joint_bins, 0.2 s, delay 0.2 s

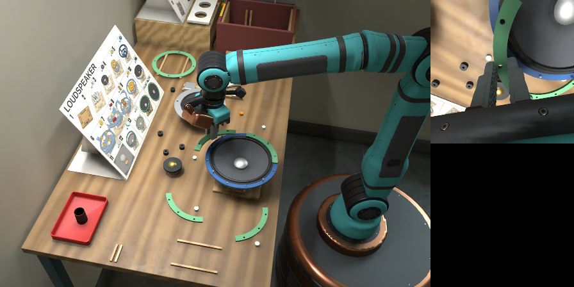R joints -11 -5 105 0 79 -34, 597 108 955, 0 1 -100, -70 71 0, 15. Base. Camera 448 965 1848, 11 -67 -73, -98 -18 3

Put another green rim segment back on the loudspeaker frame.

129 127 129 128 128 127 0 128 128 128
